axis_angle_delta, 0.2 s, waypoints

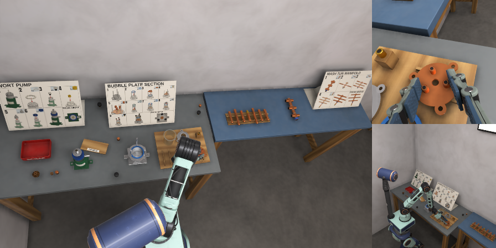R 438 -327 50, 37 -63 -68, -86 -52 1, 46. Base. Camera -142 161 1598, 44 -25 -86, -20 -96 18

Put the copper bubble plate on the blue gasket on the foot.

position: 0.2 1.0 3.2; rotation: 0.00 -1.00 -0.06 0.2; gripper: 3.6
